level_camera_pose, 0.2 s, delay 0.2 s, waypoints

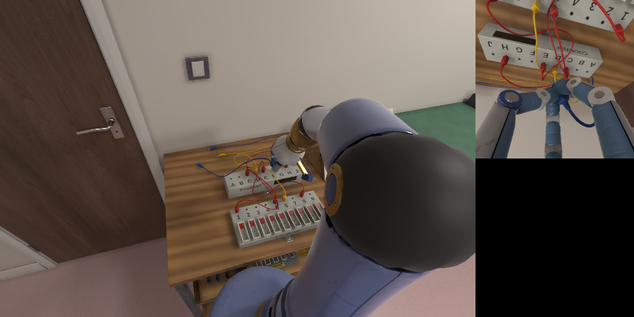R 123 490 484, -19 90 39, -98 -19 -3, 2, tips 0 -3 142, 13 1 146, -10 3 145. Base. Head -15 44. Camera 1508, 0 69 72, 100 0 0
R531622371481590539402481497002t500500500i500500500m500500500 B500500500 E500500

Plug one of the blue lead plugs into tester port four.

R529641363457585530415450517015t500512492i471489480m527487480
